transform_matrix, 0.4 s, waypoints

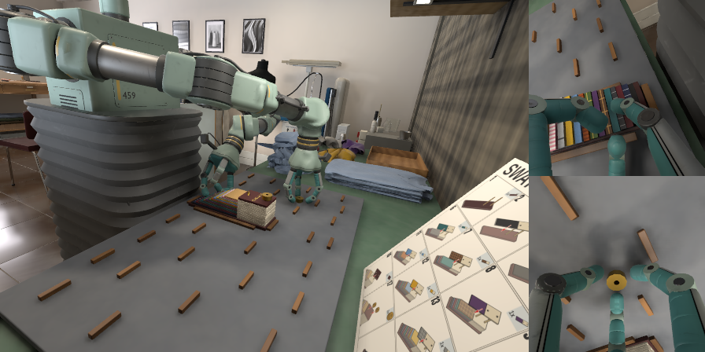R 516 183 33, 0 0 -100, 50 -87 0, 37, tips 0 -26 147, 23 13 146, -23 13 146. L 303 17 50, 1 -75 -66, -99 -9 9, 9, tips 0 0 146, 16 -10 109, -16 -9 108. Base. Camera 693 -481 330, -39 86 -34, 90 44 8
right matrix: 0.867 0.498 -0.002 0.516 0.498 -0.867 -0.003 0.183 -0.004 0.002 -1.000 0.033; gripper: 0.037; thumb: 0.000 -0.026 0.147; index: 0.023 0.013 0.146; middle: -0.023 0.013 0.146
left matrix: 0.123 -0.992 0.009 0.303 -0.650 -0.087 -0.755 0.017 0.750 0.087 -0.656 0.050; gripper: 0.009; thumb: 0.000 0.000 0.146; index: 0.016 -0.010 0.109; middle: -0.016 -0.009 0.108
base: 0.000 0.000 0.000

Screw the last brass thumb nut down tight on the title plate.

right matrix: 0.867 0.498 -0.003 0.516 0.498 -0.867 -0.003 0.183 -0.004 0.001 -1.000 0.030; gripper: 0.026; thumb: 0.000 -0.019 0.147; index: 0.018 0.011 0.146; middle: -0.018 0.011 0.146
left matrix: 0.137 -0.991 0.000 0.302 -0.665 -0.092 -0.741 0.018 0.734 0.101 -0.671 0.039; gripper: 0.016; thumb: 0.000 0.010 0.152; index: 0.016 -0.009 0.109
